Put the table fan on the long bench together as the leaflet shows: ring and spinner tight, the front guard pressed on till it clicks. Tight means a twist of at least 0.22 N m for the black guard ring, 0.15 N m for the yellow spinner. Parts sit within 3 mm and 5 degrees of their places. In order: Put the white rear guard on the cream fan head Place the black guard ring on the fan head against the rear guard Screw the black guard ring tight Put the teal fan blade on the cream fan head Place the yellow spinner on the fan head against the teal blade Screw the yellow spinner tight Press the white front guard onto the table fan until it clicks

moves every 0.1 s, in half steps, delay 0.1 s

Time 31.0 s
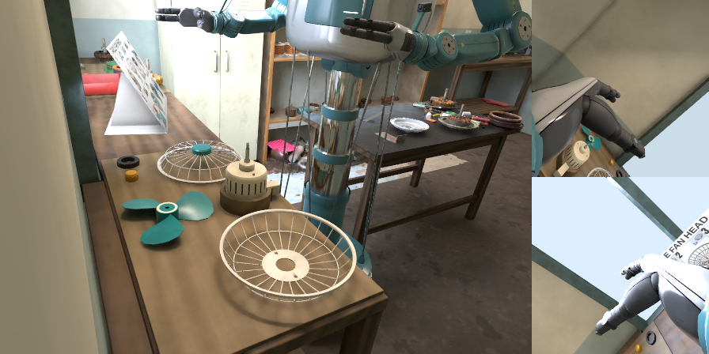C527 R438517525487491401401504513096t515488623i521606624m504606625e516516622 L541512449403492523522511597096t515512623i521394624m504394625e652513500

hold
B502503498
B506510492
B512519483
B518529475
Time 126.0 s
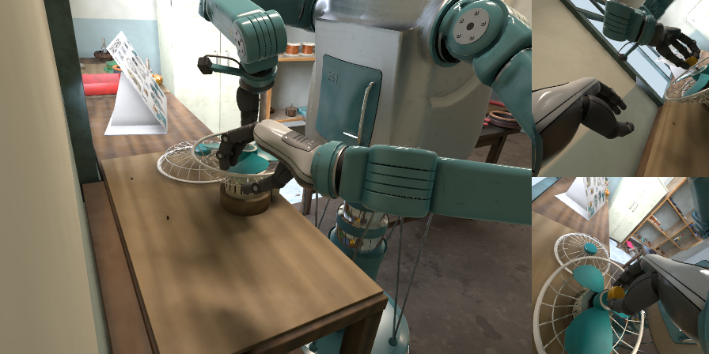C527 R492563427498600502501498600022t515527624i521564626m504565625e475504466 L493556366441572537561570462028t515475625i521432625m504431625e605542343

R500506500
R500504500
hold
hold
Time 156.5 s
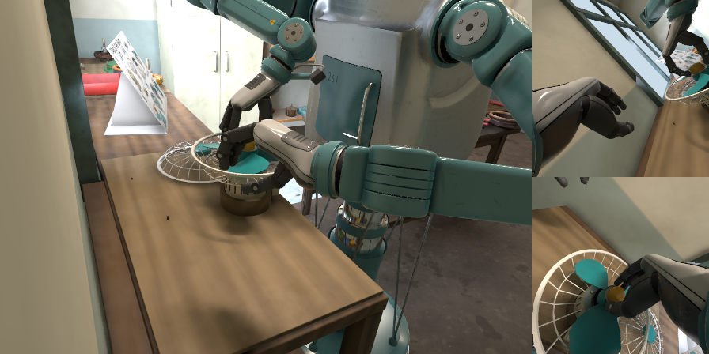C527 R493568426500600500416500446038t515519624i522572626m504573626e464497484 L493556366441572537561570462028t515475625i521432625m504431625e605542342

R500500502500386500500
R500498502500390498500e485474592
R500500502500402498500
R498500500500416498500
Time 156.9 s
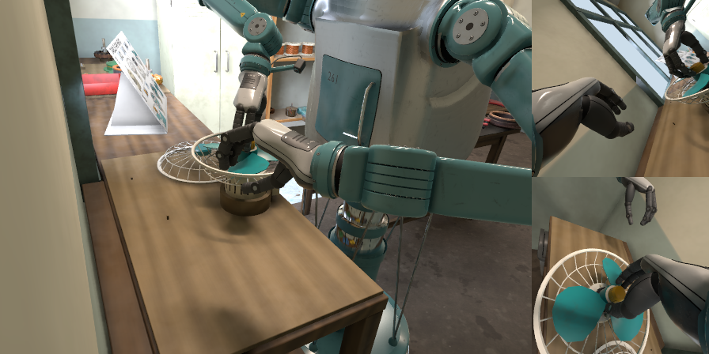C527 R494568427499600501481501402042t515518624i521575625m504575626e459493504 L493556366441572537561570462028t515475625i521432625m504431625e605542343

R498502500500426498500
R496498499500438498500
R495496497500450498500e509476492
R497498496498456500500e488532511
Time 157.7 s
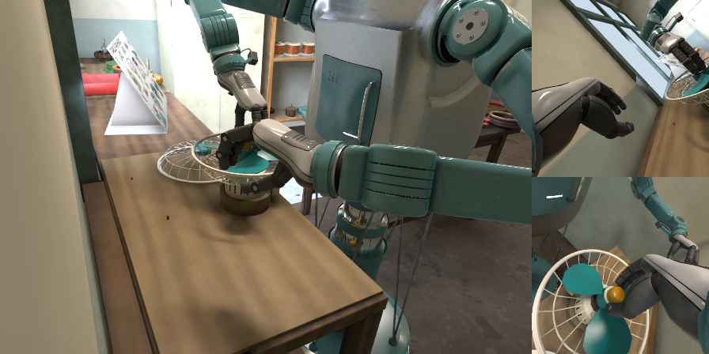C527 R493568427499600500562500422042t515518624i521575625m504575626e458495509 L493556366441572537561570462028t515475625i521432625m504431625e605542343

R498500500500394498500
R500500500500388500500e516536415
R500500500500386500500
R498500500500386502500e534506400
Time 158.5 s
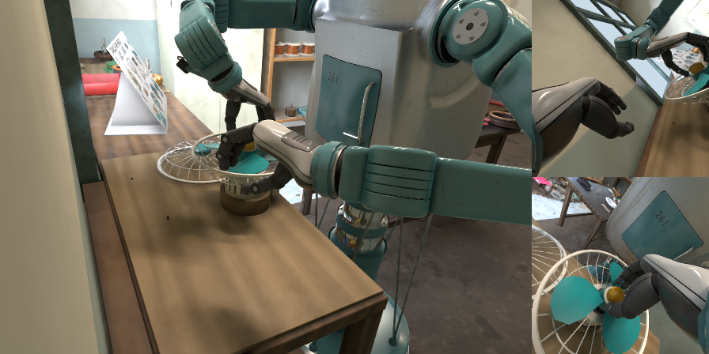C527 R493568427501600499577499563042t515518624i521575625m504575626e465511479 L493557366441572537561569462028t515475625i521432625m504431625e605542343

R497502496499386504500
R497500496499388504500e533482459
R498500498501422504500
R498500498500466502500
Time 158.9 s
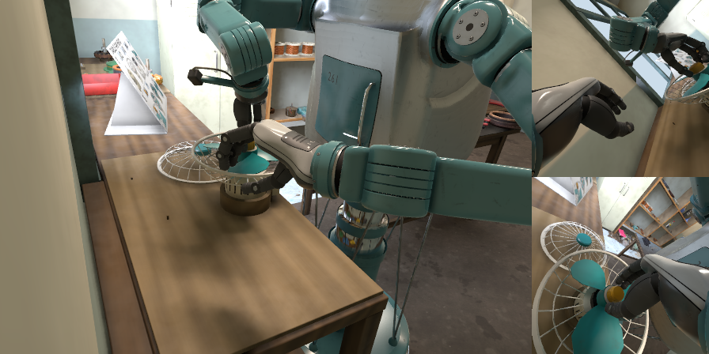C527 R493568427501600500509500600042t515518624i521575625m504575626e473509467 L493556366441572537561570462028t515475625i521432625m504431625e605542342

hold
hold
Rt500503500i500499500m500498500
Rt500506500i500496500m500495500
R500500500m500495500
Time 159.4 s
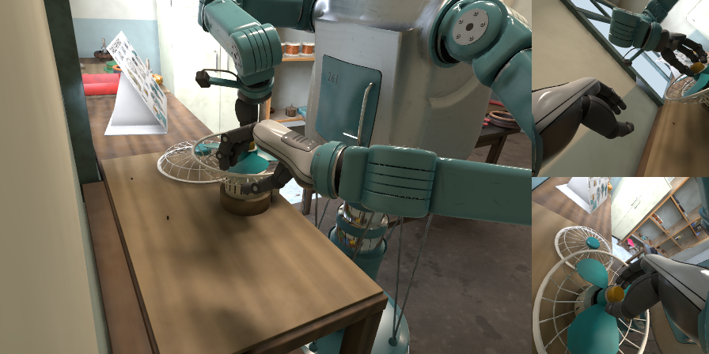C527 R492568427501600500502500600041t515519624i521575625m504575626e474508466 L493556366441572537561570462028t515475625i521432625m504431625e605542343

Rt500504500i500496500m500495500
Rt500504500i500496500m500494500
Ri500496500m500494500
Rt500504500i500496500m500494499
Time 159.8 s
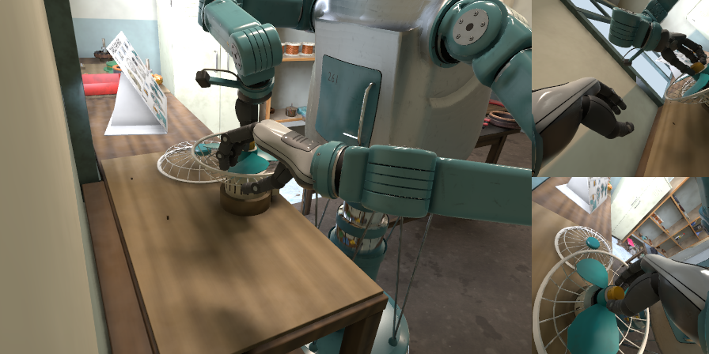C527 R492568427501600500502500600029t515525624i521570625m504568626e474508466 L493556366441572537561570462028t515475625i521432625m504431625e605542343

Rt500499500i500496500m500499499
R500500500500502500500
R500500500500536500500t500502499i500501500m500499499
R500500500500578500500t500508498i500498499m500497499e483510520
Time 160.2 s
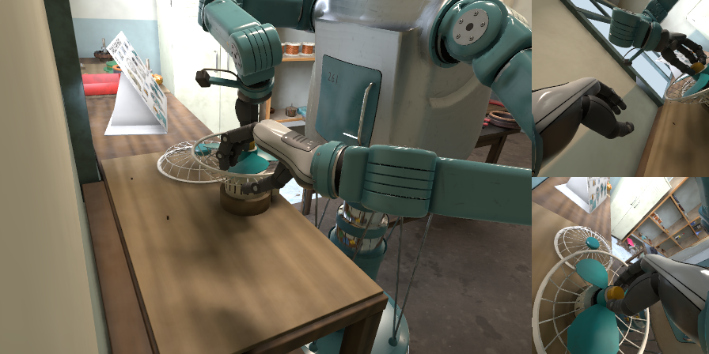C527 R493568427500600500505500600026t515524624i521566625m504566625e474508466 L493556366441572537561570462028t515475625i521432625m504431625e605542343

R500502502500602500500t500511498i500495499m500496499
R500502502500606500500t501510498m500495499
R502500502500606500500t502510498i500494499e461510561
R502500502500608500500t502512497i499494498m500494498
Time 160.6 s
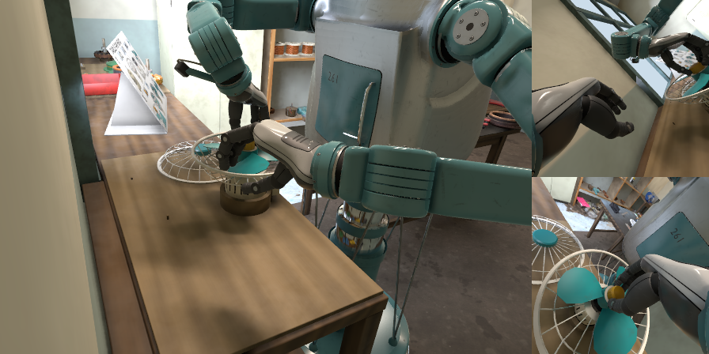C527 R493568427500600500570500572023t515527624i521566625m504565625e469511473 L493556366441572537561570462028t515475625i521432625m504431625e605542343

R502500502500608500500i499493498e458502579
R502502502500608498500
R502500500500606498500e467492592
R502500500500606500500
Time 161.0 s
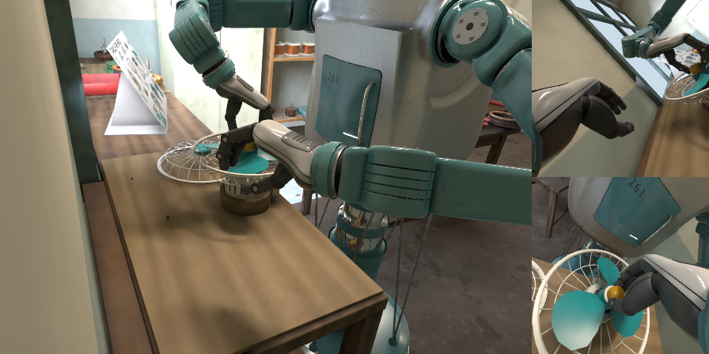C527 R493568427500600500600500501023t516527624i521565625m504564625e460511490 L493556366441572537561570462028t515475625i521432625m504431625e605542343

R502500500500608500500e481470583
R502500500498608498500
R502500500498592498500e497444549
R502500498500572500500e504434522
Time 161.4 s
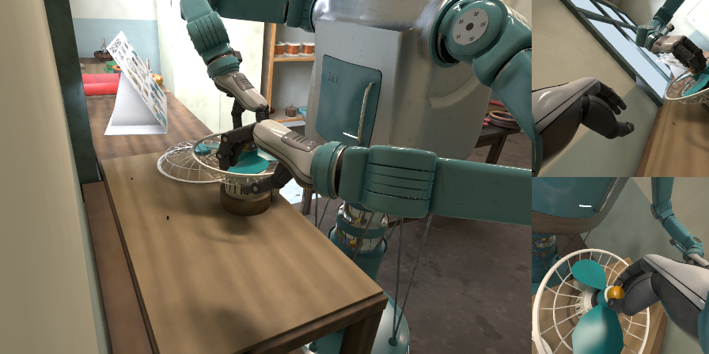C527 R493568427499600500572500431022t516527624i521565625m504564625e457505507 L493556366441572537561570462028t515475625i521432625m504431625e605542343

R500500498500562500500
R500500500500560500500
R502502500500560498500e504484501
R502502500500560498500e494534509
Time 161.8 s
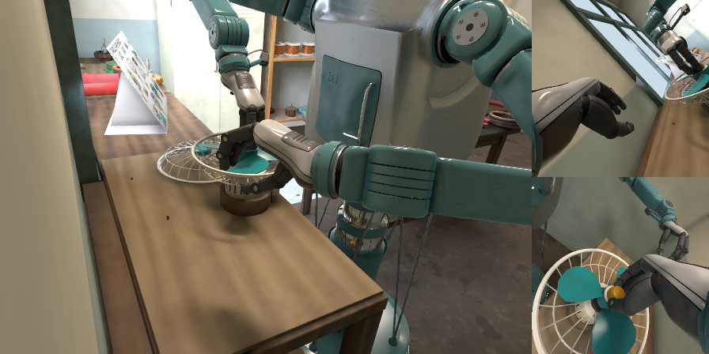C527 R493568427499600500535501406022t516527624i521565625m504564625e458492510 L493556366441572537561570462028t515475625i521432625m504431625e605542342

R500500500500564500500
R500502498500576500500
R499502496500594500500
R500500498500606500500
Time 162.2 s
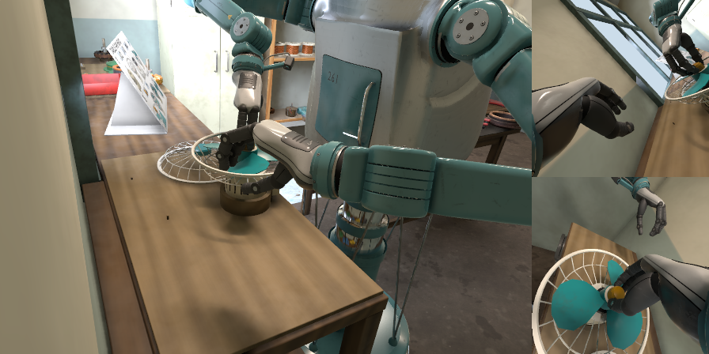C527 R493568427500600501485501401022t515527624i521565625m503564625e457499510 L493556366441572537561570462028t515475625i521432625m504431625e605542343

R499500496500610502500
R497500496500610502500e528522393
R498500498500610502500
R498500498500610502500e543496398
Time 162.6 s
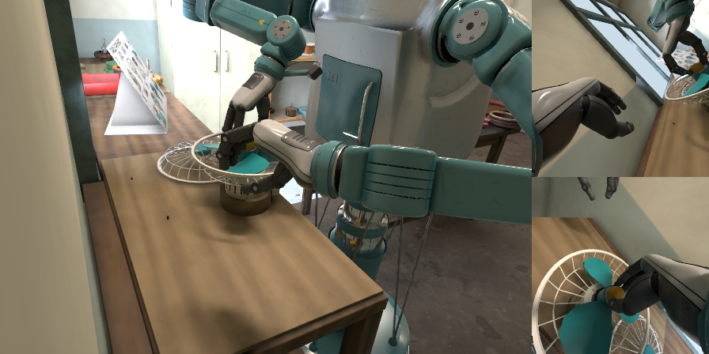C527 R493568426501600500420500440023t515527624i521565625m503564625e459505493 L493556366441572537561569462028t515475625i521432625m504431625e605542343

R498500498502610502500e552454402
R498500500502610502500e553456416
R498500500502608502500e539524439
R498500500502578500500
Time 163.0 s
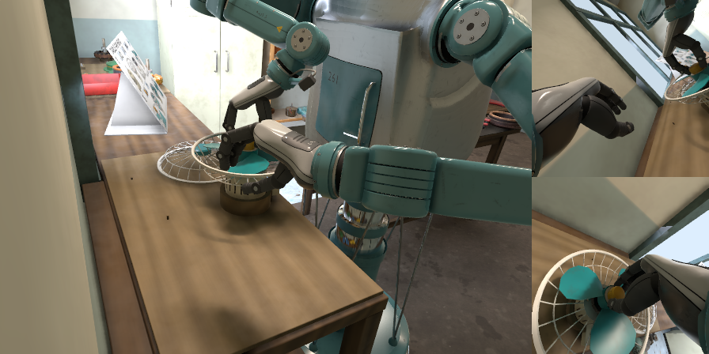C527 R493568426500600499401500515023t515527624i521565625m503564625e469501474 L493556366441572537561570462028t515475625i521432625m504431625e605542343

R500500500502536500500
R500500500
hold
Rt502512498i500495499m501496499
R500500500502496500500t501505499i500498499m500498499
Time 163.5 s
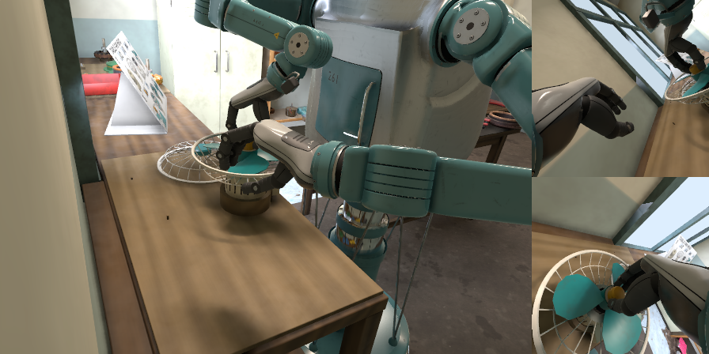C527 R493568426500600500408500539023t514527624i521565625m503564625e471506470 L493556366441572537561570462028t515475625i521432625m504431625e605542343

R500500500502492500500t500499500i500501500m500501500
R500500500502486500500
R500500500502478500500t500498500i500501500m500502500
R500500500500452500500t500498500i500502500m500502500e489466518
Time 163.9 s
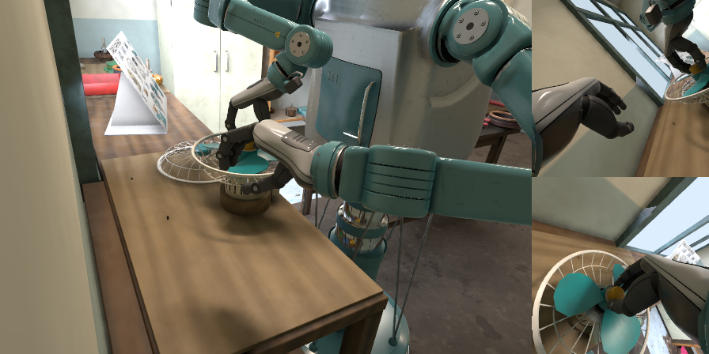C527 R493568426500600500405500532026t514525624i521566625m503566625e471506470 L493556366441572537561570462028t515475625i521432625m504431625e605542343

R500500500500420500500t500496500i500504500m500504500e479452537
R502500502502402500500t500494500i500507500m500508500
R502500502502396498500
R502500502500396498500m501504500
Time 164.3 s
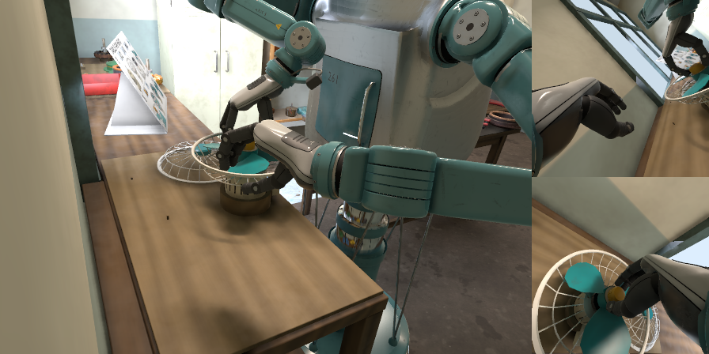C527 R493568426500600501403500474036t514520624i521572625m503572625e467499477 L493556366441572537561570462028t515475625i521432625m504431625e605542343

R502500502500396500500
R502500502500396500500i500501500e468486598
R500500502500396498500
R498500502500396498500e486476586
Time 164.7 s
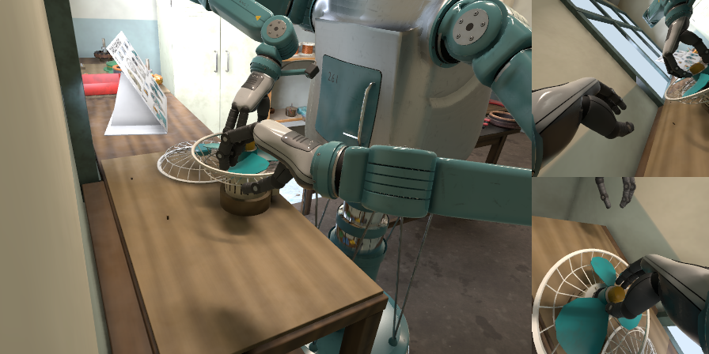C527 R493568426499600501448500415041t514519624i521574625m504574625e460495495 L493556366441572537561570462028t515475625i521432625m504431625e605542343

R500500502500398498500
R498498498500428498500
R497496496498468498500
hold
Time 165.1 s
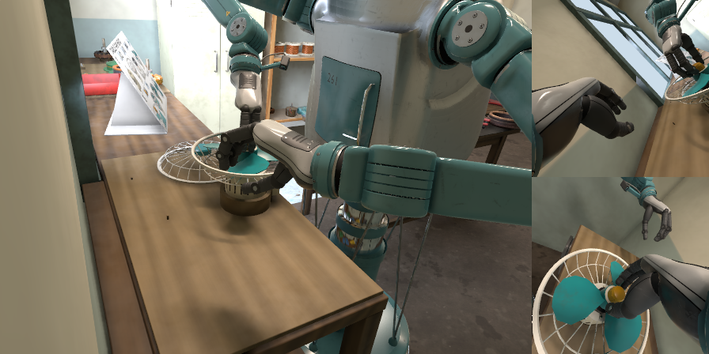C527 R493568427499600500506500400041t514518624i521575625m504574625e459489508 L493556366441572537561570462028t515475625i521432625m504431625e605542342

hold
Rt501501500m500499500
Rt501505500i500496500m500495500
hold
Rt500505500m500495500
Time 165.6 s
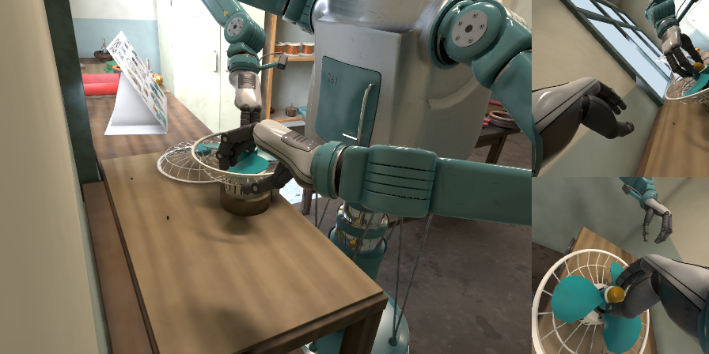C527 R493568427499600500507500400039t515520624i521574625m504573625e459489508 L493556366441572537561570462028t515475625i521432625m504431625e605542342

Rt500504500i500496500m500495500
Rt500504500m500495500
Rt500504500i500497500m500495500
Rt500499500i500497500m500495500
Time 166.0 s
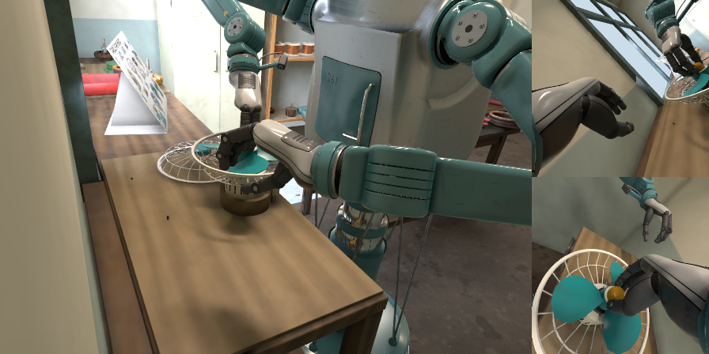C527 R493568427499600500507500400028t515525624i521569625m504566625e459489508 L493556366441572537561570462028t515475625i521432625m504431625e605542342

Ri500497500m499500500
Ri500496501m500501500
hold
R500500500502516500500t500502500i501500500m500499500
R500500500500540500500t500509498i500496498m500496498
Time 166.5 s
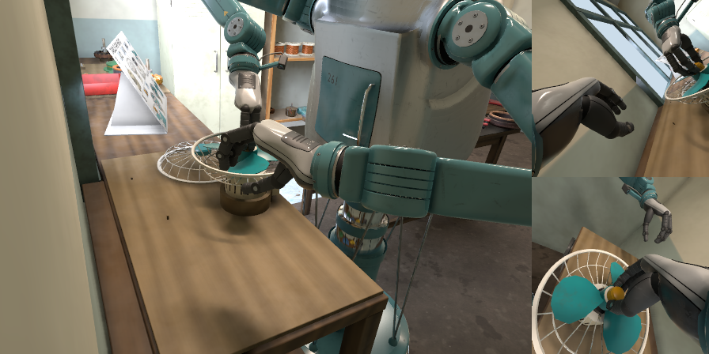C527 R493568427499600500507500400027t515524624i521565626m504566626e459489508 L493556366441572537561570462028t515475625i521432625m504431625e605542342

R500500500500554500500t501511498i500494498m500495499
R498500498500558500500m500495498e500522469
R498500498500558500500t502511497i499493498
R500500498498558500500t501513497i499492498m500495498e506510456
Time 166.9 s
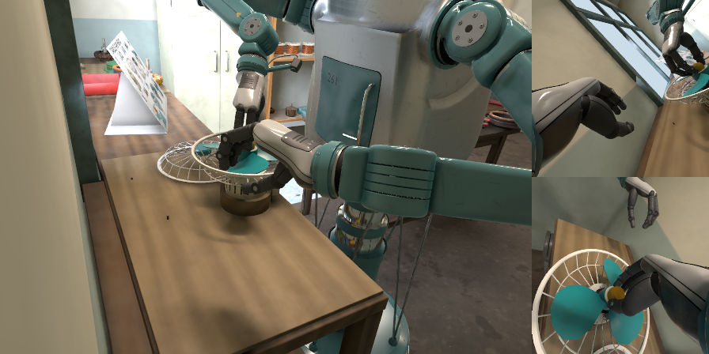C527 R493568427500600501473501404023t515526624i521564625m504565626e458494505 L493556366441572537561570462028t515475625i521432625m504431625e605542342

R500500500500558500500
R500500500500558500500t501514496i500491497m501494498
R498500498500558500500t502515496
R498500500500556502500e518504446
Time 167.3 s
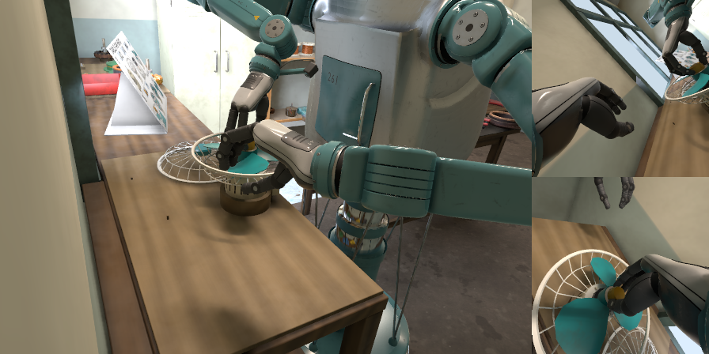C527 R493568426500600500436500423023t514526624i521564625m504564625e460496495 L493556366441572537561570462028t515475625i521432625m504431625e605542342

R498500500500556502500t503516496m500493498
R500500500500558500500t503517496
R498498500500558500500t504519495i499490497m500492497e523512451
R498500500502558500500i499489497m500491497
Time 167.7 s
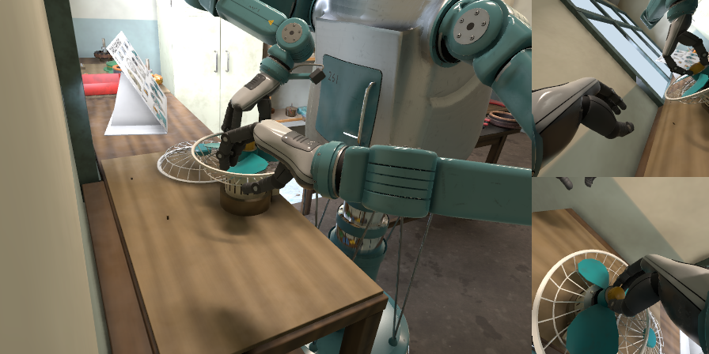C527 R493568426500600500410500456022t513526624i522563625m504565626e463499484 L493556366441572537561570462028t515475625i521432625m504431625e605542343

R498500500500542500500
Rt507519495i498490497
hold
R500498502
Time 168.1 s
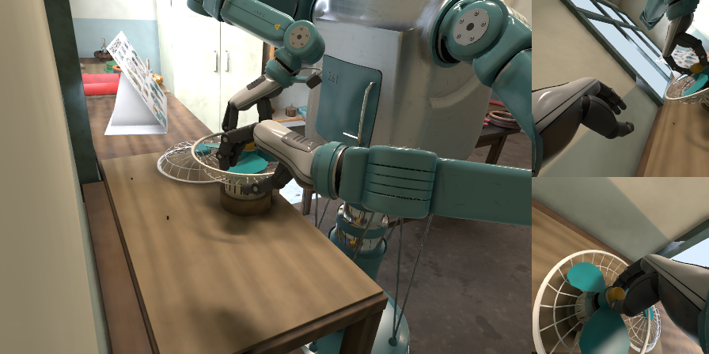C527 R493568426500600500401500483022t511527624i522562625m504565626e466501478 L493556366441572537561570462028t515475625i521432625m504431625e605542343

R500500502502502500500
R500500502502518500500t509520494
R498500502500542500500e519490472
R500500502500540500500e519480474
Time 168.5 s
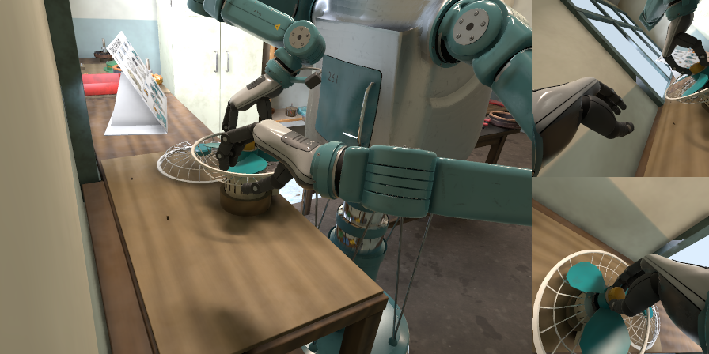C527 R493568426500600500401500488022t512527624i522562625m504565626e467501477 L493556366441572537561570462028t515475625i521432625m504431625e605542343

hold
hold
R500500502500502500500
hold
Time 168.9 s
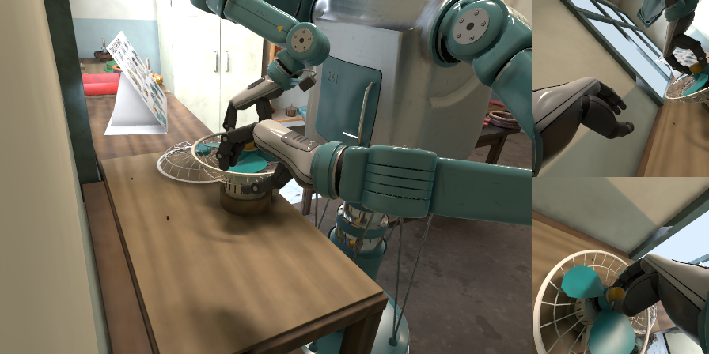C527 R493568426500600500400500505021t513527624i522562625m504565626e469499473 L493556366441572537561570462028t515475625i521432625m504431625e605542343

Rt509519495m500490496
Rt509517495i499491497m500491496
Rt504508499i499496499m500496499
Rt499500500i500501500m501500500
Rt500499500m500501500
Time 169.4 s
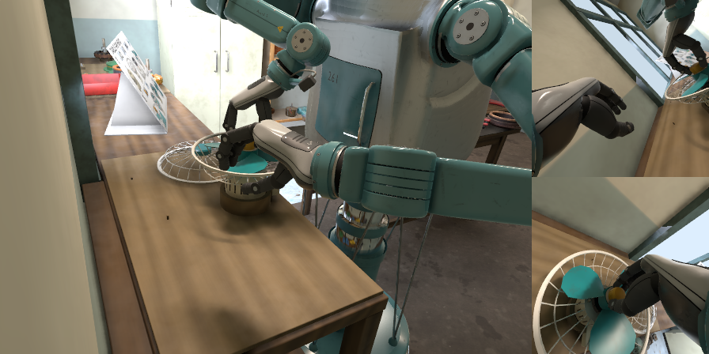C527 R493568426500600500400500506022t513526624i522562625m504565626e469499473 L493556366441572537561570462028t515475625i521432625m504431625e605542343

R500502502t500499500i500502500m500502500
Rt500498500i500502500m500502500
R500500500t500497500i500503500m500504500
Rt501492500i499511500m500510500
Rt502494500i499509500m500510499
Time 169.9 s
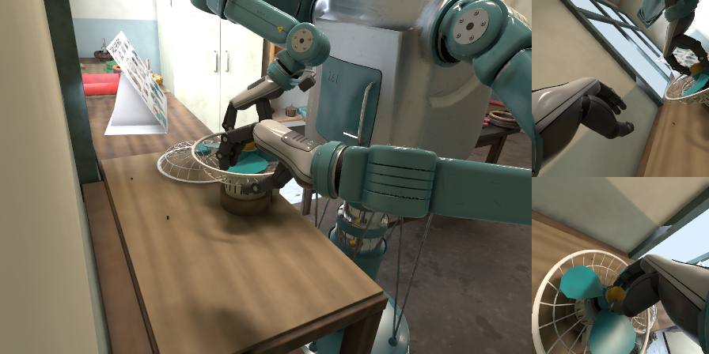C527 R493568426500600500400500506028t513523624i522566625m504568626e469499473 L493556366441572537561570462028t515475625i521432625m504431625e605542343

Rt502497500m500505499
Rm500500499
Rt501500500i500501500m500499500
R500484500t501494500i500506500m500505500
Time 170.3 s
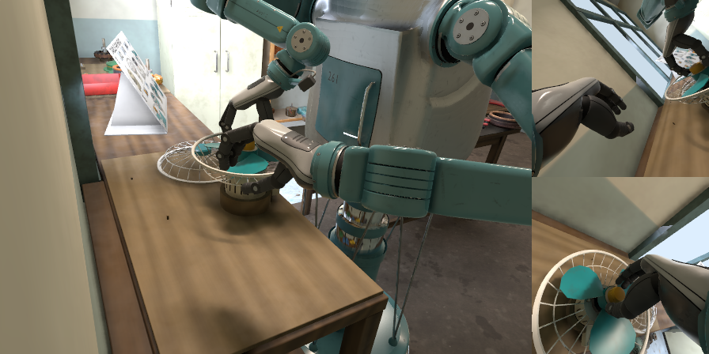C527 R493568426500600500400500506042t515518624i521575625m504576625e469499473 L493556366441572537561570462028t515475625i521432625m504431625e605542343

R500462500500498500500t500489500i500511500m500511500e503466506
R495450507500490500500t500490500e500438520
R487450519500480500500e491442538
R479468529500470500500e477462558
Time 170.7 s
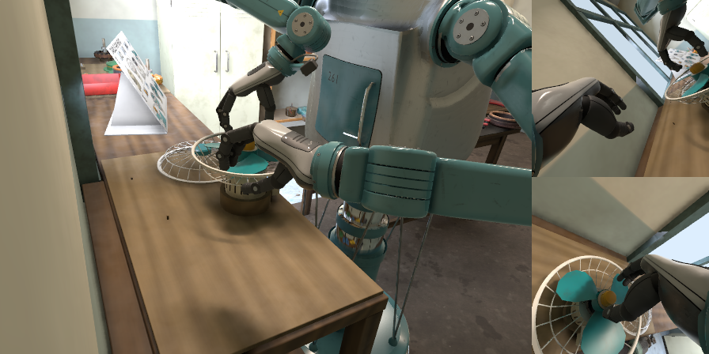C527 R492560427500600500400500501061t515509624i521585625m504586625e470492475 L493556366441572537561570462028t515475625i521432625m504431625e605542343

R476488533500466500500
R474502534502464500500
R474504534500464500500
R474504532500462500500
